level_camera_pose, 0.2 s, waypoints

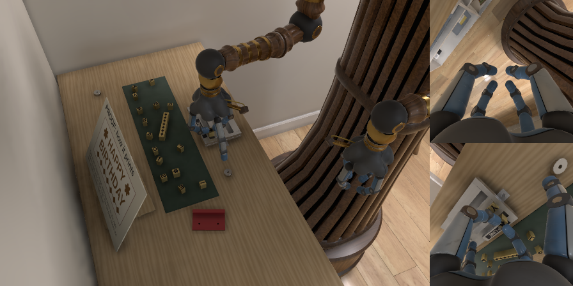R -9 981 842, 0 100 0, -93 0 -36, 11, tips 0 -14 164, 116 0 177, 0 16 164, -116 0 177. L 420 970 635, 0 100 0, -42 0 91, 34, tips 0 27 179, 27 0 179, 0 -27 178, -27 0 179. Base. Camera 1844, 0 78 63, 100 0 0
R498745461500600500407500464011t500500500i500500500m500500500r500500500 L605742409500600500458500591034t500500500i500500500m500500500r500500500 B500500500

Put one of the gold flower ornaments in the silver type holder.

R498746460500600500407500464000t500513490m500481485 Lm500499500r500500499
